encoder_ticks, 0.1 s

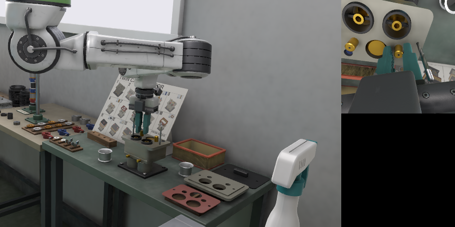R joints 45 91 -104 126 83 -78 -119, 765 69 935, 0 0 -100, -36 93 0, 18. Torso joints 432. Base. Camera -104 -782 1306, 75 62 -24, 65 -75 8
2555,3084,868,3481,2990,1156,694,18,432,0,0,2048

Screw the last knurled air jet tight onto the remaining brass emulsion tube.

2555,3084,868,3481,2990,1156,694,0,432,0,0,2048
